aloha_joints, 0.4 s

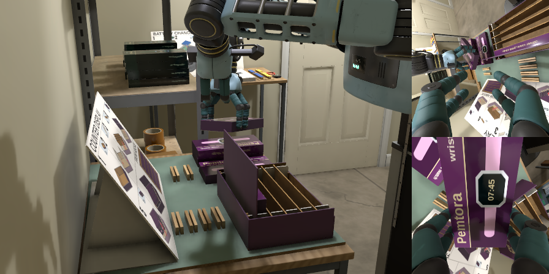R joints 111 54 -116 117 -81 64 103, 445 -157 180, 9 21 -97, -72 69 8, 88, tips 19 -52 132, 19 52 132, -19 52 132, -19 -53 132. L joints 106 32 -100 68 -34 82 102, 522 62 334, -25 -66 -71, 25 66 -71, 43, tips 19 30 131, 19 -29 131, -19 -29 131, -19 30 131. Torso joints 738. Base. Camera 750 890 525, -22 -92 -34, -97 24 -2
[1.842, 0.564, -1.747, 1.184, -0.586, 1.439, 1.784, 0.39, 0.019, 0.030, 0.131, 0.019, -0.029, 0.131, -0.019, -0.029, 0.131, -0.019, 0.030, 0.131, 1.945, 0.940, -2.027, 2.035, -1.408, 1.117, 1.792, 0.79, 0.019, -0.052, 0.132, 0.019, 0.052, 0.132, -0.019, 0.052, 0.132, -0.019, -0.053, 0.132, 0.738, 0.000, 0.000, 0.000]

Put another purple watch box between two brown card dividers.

[1.844, 0.563, -1.747, 1.183, -0.586, 1.440, 1.785, 0.39, 0.019, 0.030, 0.131, 0.019, -0.030, 0.131, -0.019, -0.030, 0.131, -0.019, 0.030, 0.131, 1.959, 0.960, -1.876, 2.133, -1.344, 1.016, 1.080, 0.66, 0.019, -0.024, 0.131, 0.019, 0.009, 0.128, -0.019, 0.009, 0.128, -0.019, -0.010, 0.128, 0.737, 0.000, 0.000, 0.000]
